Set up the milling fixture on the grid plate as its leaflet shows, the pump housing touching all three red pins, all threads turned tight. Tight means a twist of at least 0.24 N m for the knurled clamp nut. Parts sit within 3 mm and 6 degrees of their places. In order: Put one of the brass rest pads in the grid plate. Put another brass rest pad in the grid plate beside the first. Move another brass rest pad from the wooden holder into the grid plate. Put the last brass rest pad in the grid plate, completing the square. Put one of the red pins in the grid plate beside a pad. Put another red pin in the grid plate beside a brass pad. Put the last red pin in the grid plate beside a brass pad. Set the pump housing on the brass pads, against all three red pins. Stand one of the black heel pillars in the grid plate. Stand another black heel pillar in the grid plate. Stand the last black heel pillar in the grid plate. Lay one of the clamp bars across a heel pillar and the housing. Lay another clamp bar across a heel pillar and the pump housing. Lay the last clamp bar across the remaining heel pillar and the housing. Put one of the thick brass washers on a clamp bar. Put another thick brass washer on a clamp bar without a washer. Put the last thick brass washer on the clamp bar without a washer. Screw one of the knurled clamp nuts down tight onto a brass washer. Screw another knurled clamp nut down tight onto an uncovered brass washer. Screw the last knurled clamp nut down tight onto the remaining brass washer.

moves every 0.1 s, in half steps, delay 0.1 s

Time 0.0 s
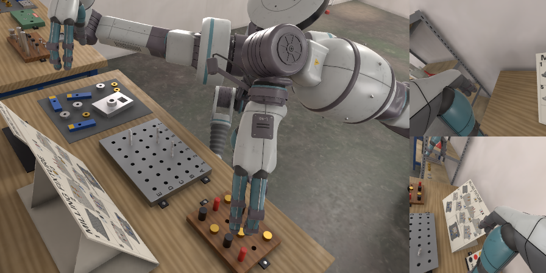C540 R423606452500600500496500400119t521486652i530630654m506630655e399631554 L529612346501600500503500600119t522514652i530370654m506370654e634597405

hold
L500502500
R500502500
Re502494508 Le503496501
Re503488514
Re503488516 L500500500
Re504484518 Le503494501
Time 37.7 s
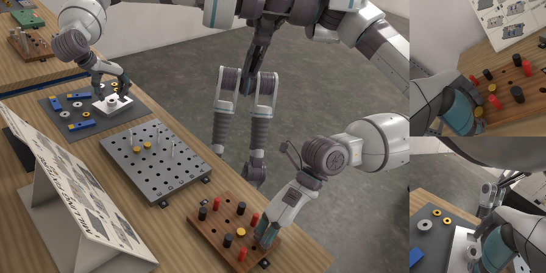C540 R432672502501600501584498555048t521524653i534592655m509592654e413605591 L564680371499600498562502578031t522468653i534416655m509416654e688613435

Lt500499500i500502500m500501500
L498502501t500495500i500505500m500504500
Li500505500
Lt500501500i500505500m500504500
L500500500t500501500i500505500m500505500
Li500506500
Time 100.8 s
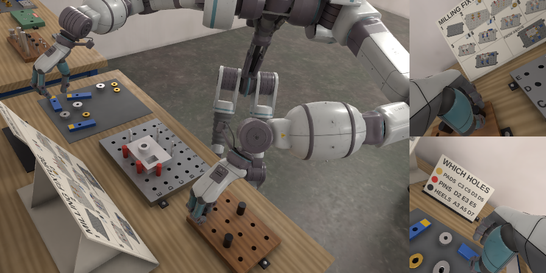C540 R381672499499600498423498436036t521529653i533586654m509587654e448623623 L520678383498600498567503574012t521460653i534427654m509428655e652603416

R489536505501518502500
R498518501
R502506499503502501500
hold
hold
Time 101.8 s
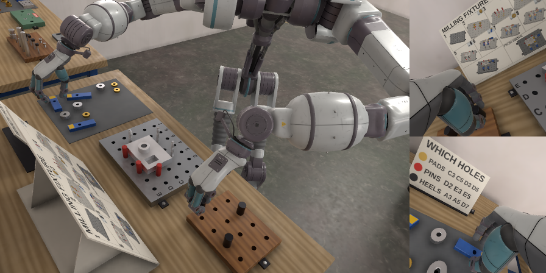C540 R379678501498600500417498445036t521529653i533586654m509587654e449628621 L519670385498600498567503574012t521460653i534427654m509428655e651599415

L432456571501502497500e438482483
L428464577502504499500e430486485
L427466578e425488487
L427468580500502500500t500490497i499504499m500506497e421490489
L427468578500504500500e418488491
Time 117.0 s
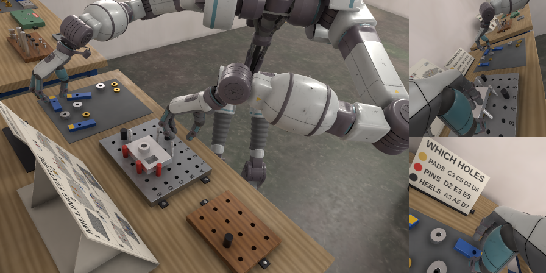C540 R379678501498600499417498445036t521529653i533586654m509587654e449628621 L502657434496600501599504486029t521467653i533417655m509417655e642616417

L549510403499480498500e553494512
L549510400499480498500e547494510
L550512402499480498500e543496510
L549512403497480499500e538496510
L549508403497480499500e534492510
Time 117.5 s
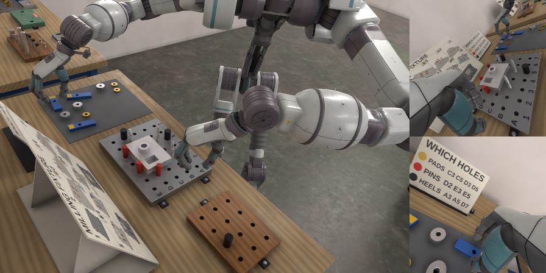C540 R379679501498600499417498445036t521529653i533586654m509587654e449628621 L515660408497600501600503504029t521467653i533417655m509417655e655615420

L549510403500482500500e529494510
L549510403500482500500e524496508
L549512403499482498500e521496506
L549512403497482499500e515496504
L548516406497484499500e512500506
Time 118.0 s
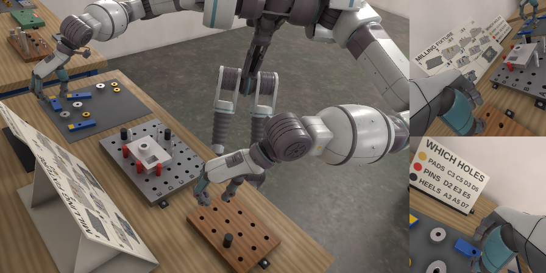C540 R379679501498600500417498445036t521529653i533586654m509587654e449628621 L528663382497600500598503521029t521467653i533417655m509417655e662613422

L543528415499486498500e506506504
L527546447499488498500e501516506
L511560477498492501500e500526509
L500552496498496501500
L498540501
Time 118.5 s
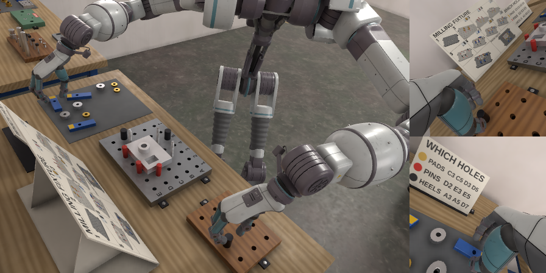C540 R379678501498600499417498445036t521529653i533586654m509587654e449628621 L537672364497600500595503533029t521467653i533417655m509417655e663616423

L499518503
L501506502
hold
Lt500498500i500502500m500502500
Lt500495500i500506500m500505500
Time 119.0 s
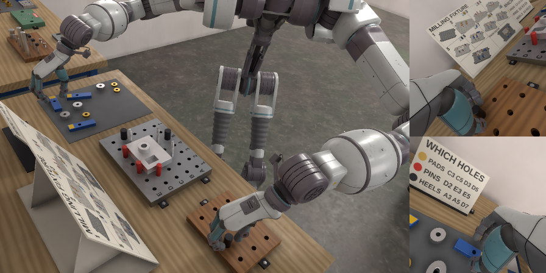C540 R379678501498600499417498445036t521529653i533586654m509587654e449628621 L537678364497600499594503533029t521467653i533417655m509417655e663619424

Lt500495500m500505500
Lt500495500i500506500m500505500
Lt500496500i500506500m500505500
Lt500496500i500506500m500505500
Lt500501500i500501500m500506500
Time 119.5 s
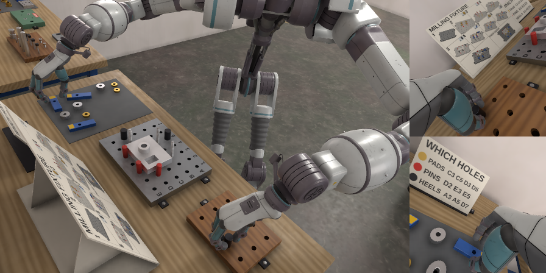C540 R379678501498600500417498445036t521529653i533586654m509587654e449628621 L537678364497600499594503533016t521461653i534425655m509424655e663619424

Lt500497499i500503499m500501499
Lt501492498i499504498m499502498
Lt501490497i499505498m499502498
hold
Lm500504499
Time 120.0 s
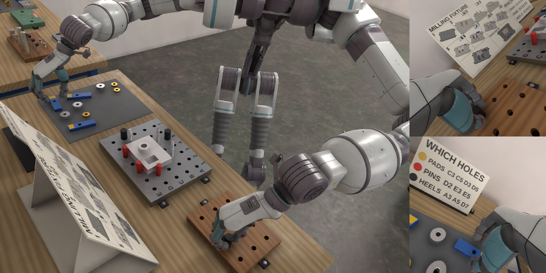C540 R379678501498600500417498445036t521529653i533586654m509587654e449628621 L537678364497600499594503533013t521460653i534426655m509426654e663619424

Lt501492498i499506499
hold
Lt501491498i499506498
L500496500
L500480500
L497458504500502500500
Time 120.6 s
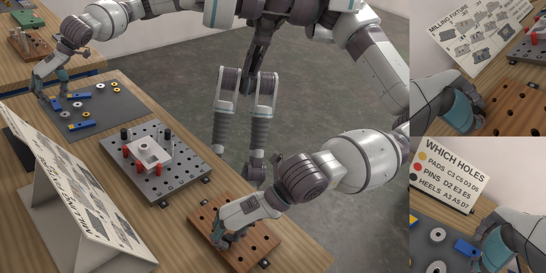C540 R379679501498600500417498445036t521529653i533586654m509587654e449628621 L537677364497600499594503533013t521460653i534427655m509426654e663619424

L491436522500506500500
L481428547499512498500t501489497m500504498
L470436570499516498500t502488497i499506498m500505498e499470489
L461450585502516499500e496476491
L459466593502518499500e491486491
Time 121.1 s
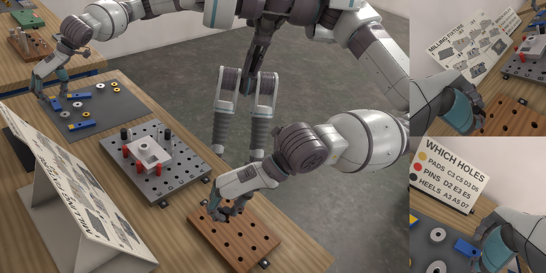C540 R379679501498600500417498445036t521529653i533586654m509587654e449628621 L532661375498600498597502524012t521459653i534427655m509426654e664613422

L458470596502520499500e485490492
L457476599502520499500e480496492
L457476599503520501500e475496490
L455482600503522501500e472498489
L455482600502522499500
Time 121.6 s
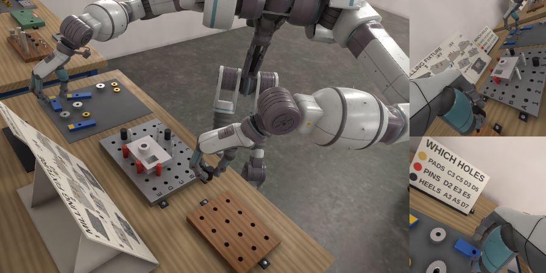C540 R379679501498600500417498445036t521529653i533586654m509587654e449628621 L521654402498600500600502507012t521459653i534427655m509426654e660610420

L457484599502522499500
L457492599502522499500
L457500599502520499500e455506489
L457512599502520499500e451510490
L460530591501520502500e454524496
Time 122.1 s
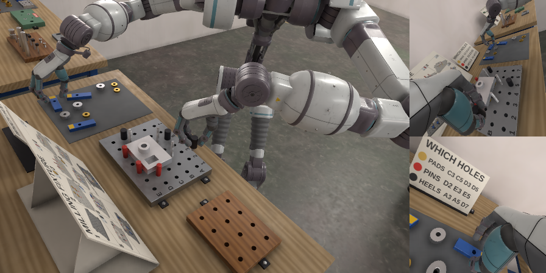C540 R379678501498600500417498445036t521529653i533586654m509587654e449628621 L509652429499600500599501487012t521459653i534427655m509426654e649611417

L465550579501518502500e456536501
L474564557502516499500
L485566534502516499500
L494558514500512500500
L499544507501508502500
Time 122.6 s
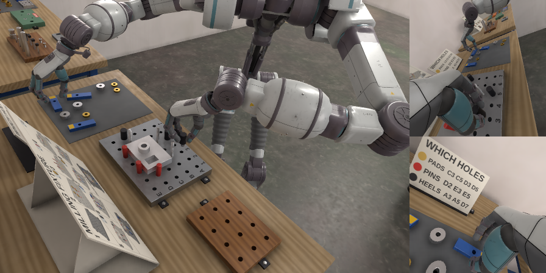C540 R379679501498600500417498445036t521529653i533586654m509587654e449628621 L502667444500600501596501471012t521459653i534427655m509426654e639619417

L499522503501506502500
L500508500500502500500
hold
hold
L500502500
L502504499502500499500
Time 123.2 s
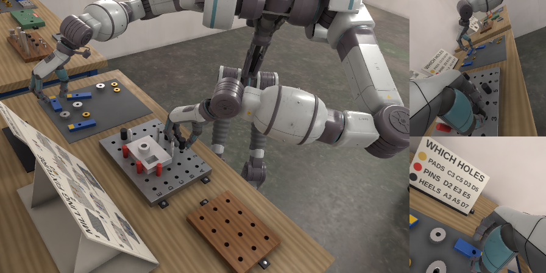C540 R379679501498600500417498445036t521529653i533586654m509587654e449628621 L502672445499600501595501468012t521459653i534427655m509426654e638623419

L502506499
L500508500
L500510500
L500510500
hold
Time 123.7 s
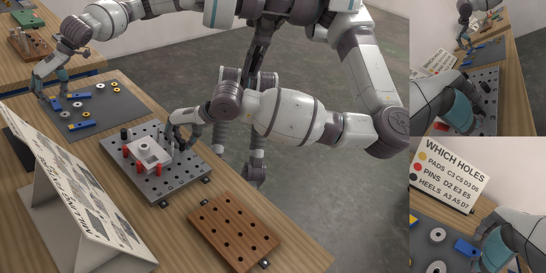C540 R379679501498600500417498445036t521529653i533586654m509587654e449628621 L502674445500600502595501468012t521459653i534427655m509426654e638624419

hold
hold
R501510497 L500504500t502484495i498509497m499507497
R503520496 L500510500t502483495
R503522496498500501500 L500512500t503482495i498510497m500508497
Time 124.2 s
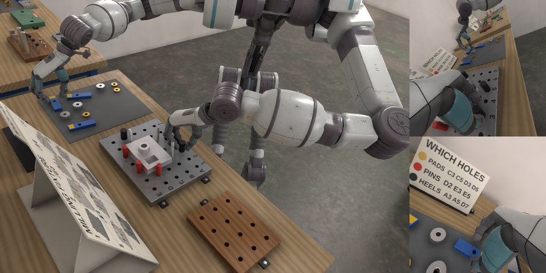C540 R379679501498600500417498445036t521529653i533586654m509587654e449629621 L502675445500600502595501468012t521459653i534427655m509426654e638624419

R502520499 L500508500t502487497i498508498m500506498
R501514502 L500504500t501496499i499503499m500502499
R499508503 Lt500501500i500499500m500499500
R500504500 L500502500m500499500
Lt500501500i500499500m500499500
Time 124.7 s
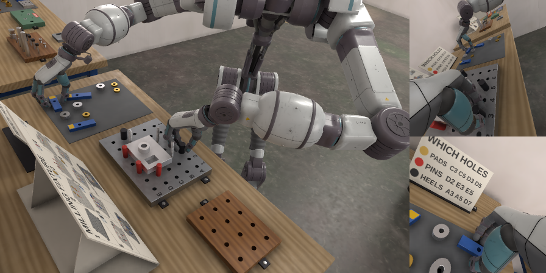C540 R380684501498600499417497445036t522529653i533586654m509587654e451631621 L502677445500600502595501468013t521460653i534426655m509426654e638625420

Rt500501500i500499500m500499500 Li500499500m500499500
Rt500505500i500496500m500496500 Lt500503500i500497500m500497500
Lt500507499i500492499m500493499
Ri500496500m500496500 Lm500492500
Rt500505500i500496500m500496500 Lt500503500i500496500m500496500
Rt500505500i500496500m500496500
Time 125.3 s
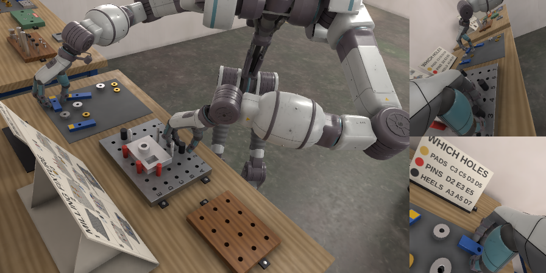C540 R380684500498600499417498445030t521532653i533583654m509583654e451631621 L503677445500600502595501468024t521465653i534420654m509420654e638626420

Rt500505500i500501500m500501500
Rt500506500m500501500 Lt501499500
Rt500507499
Rt500508499
Rt501503499
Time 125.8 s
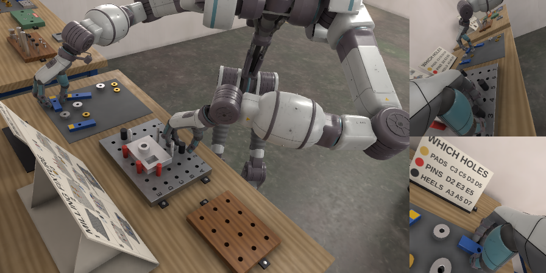C540 R380683500498600499417498445025t521536654i534582654m509582654e451631621 L503677445500600502595501468028t521466653i534418655m509418654e638626420

Rt501508498i500497499m500497499
Rt502515496i499494499m500494498
Rt502520494i499492498m500492497
R497502499
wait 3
L500496500
L500476500e499482494
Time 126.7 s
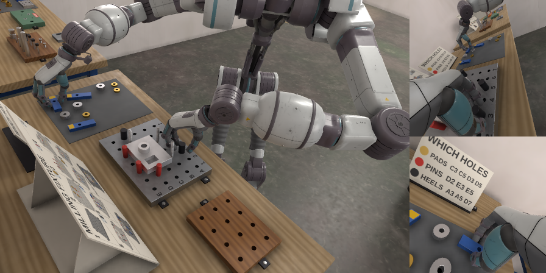C540 R380684500498600499417498445021t521539653i533580654m509580654e451631621 L503677445500600502595501468028t521466653i534418655m509418654e638626420

L499450498500498500500e500468487
L502422495500488500500e504458485
L507408492500476500500e511452486
L515402475500470500500
L526410458500468500500
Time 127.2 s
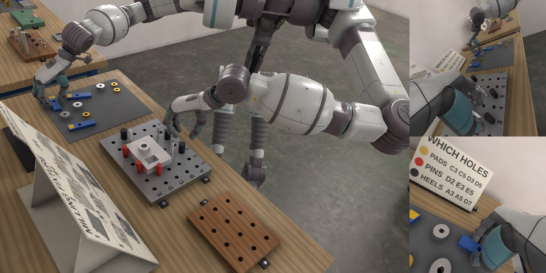C540 R380684500498600499417498445021t521539653i533580654m509580654e451631621 L503661444499600501597501477028t522466653i534418655m509418654e639617417

L539428439500468500500
L547448424499468498500
L554470414499470498500e559472507
L556490409499470498500e562480512
L557506408499468498500e560492518
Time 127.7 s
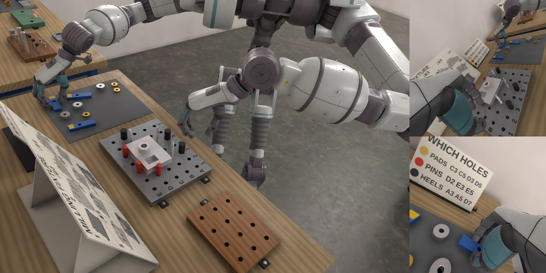C540 R380684500498600499417498445021t521539653i533580654m509580654e451631620 L515644424499600501600501509028t522466653i534418655m509418654e652607417

L557512408500468500500e554498520
L556520409500468500500
L556522409499468498500
L556522409499468498500
L554522414497468499500
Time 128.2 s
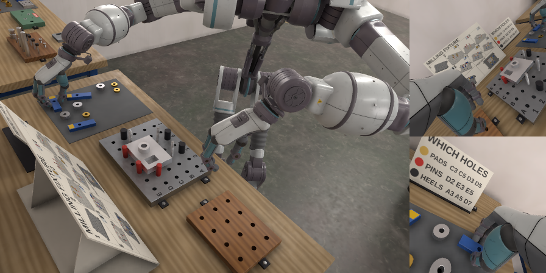C540 R380684500498600499417497445021t521539653i533580654m509581654e451631621 L529647402500600501593500536028t522466653i534418655m509418654e666607422

L547520424497468499500e526500512
L539516434499468498500
L529512450499468498500
L521510465497472499500
L511504481497482499500
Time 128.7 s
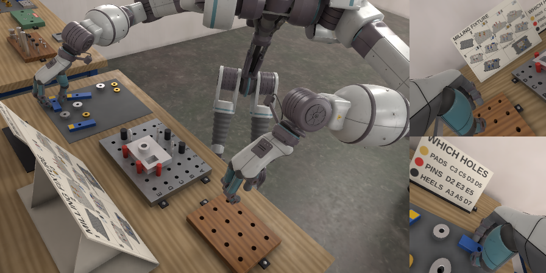C540 R380684500498600499417498445021t521539653i533580654m509581654e451631621 L541652382500600501577499564028t522466653i534418655m509418654e673608425

hold
hold
L498500501499500498500
hold
hold
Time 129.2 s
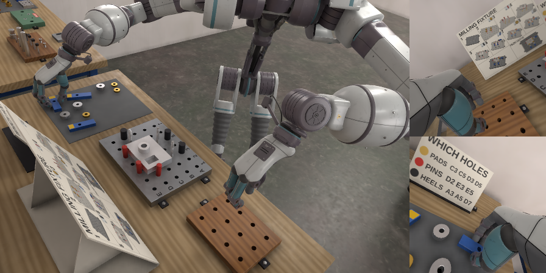C540 R380684500498600499417498445021t521539653i533580654m509581654e451631621 L542652380501600500573500568028t522466653i534418655m509418654e673608425

L500500500
R499490498t501517495i499493498m499492497e506512495 L500486500e495514509
R498472496498500501500e516524488 L499462498498500501500e487522520
R499454494e519524484 L499444498496500500500e482512527
R500442496498500501500e514516482 L502438499e478500528
R499440498e512512483 L500440500e478492528
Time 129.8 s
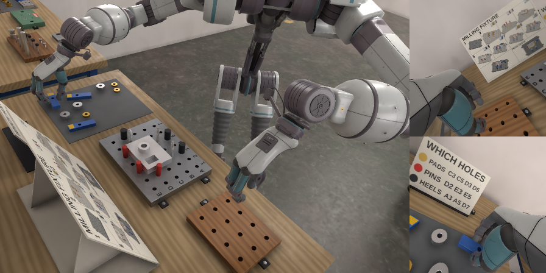C540 R379678499498600497417497445021t521539653i533581654m509580654e453635618 L542645380501600498573501568028t522466653i534418655m509418654e670611428

R500450500e510508484 L500450500e481484529
R500456500500500500500e507508483 L500460500e482482531
R499460503e509512482 L501470502e480488536
R501472506504500498500e510516480 L501488502502500499500e478496542
R502490508506500499500e511520481 L500510504504500500500e480512536
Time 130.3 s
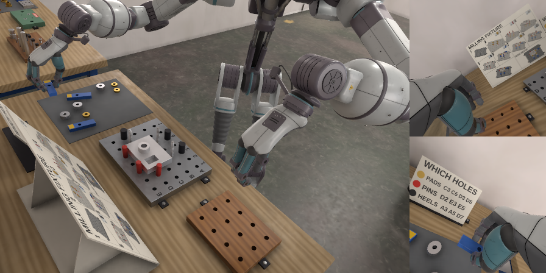C540 R379665499497600496417496445021t521539653i533581654m509581654e456638614 L542631380501600498573501568028t522466653i534418655m509418654e665607436

Re510514488 L501518502e488520521
hold
R501496497
L500492500
R502496499500498500500
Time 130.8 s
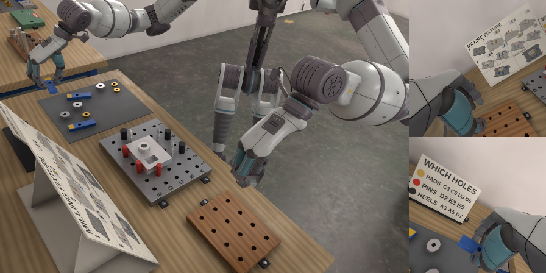C540 R379664500498600499417498445021t521539653i533581654m509581654e458641611 L542633380501600500574499568028t522466653i534418655m509418654e662609441

R516494492500488500500
R536492483500474500500 L500496500
R561490470500466500500
R580488459497464499500
R591488454497464499500
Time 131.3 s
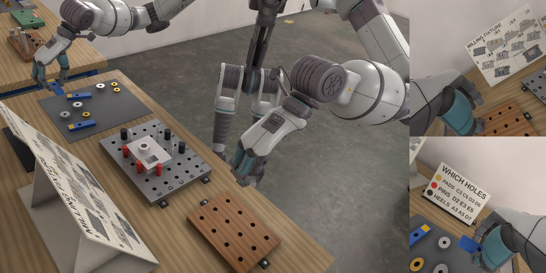C540 R387663497498600499427498432021t521539653i533581654m509581654e457638614 L542633380501600500574499568028t522466653i534418655m509418654e662609441

R594486452499464498500
R596486451499464498500
R596488451499464498500
R596486451499464498500
R596486451499464498500
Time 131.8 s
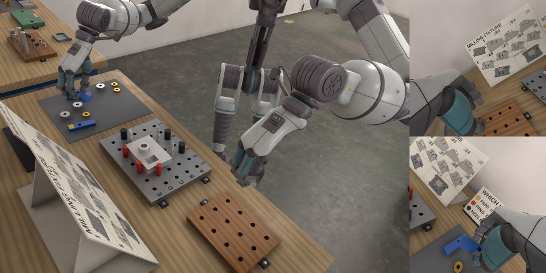C540 R412660484498600498453497412021t521539653i533581654m509581654e454635614 L542633380501600500574499568028t522466653i534418655m509418654e662609441

R596486451499464498500
R598486450498464496500
R597486448498462496500
R595486449499462498500
R596486451499464498500
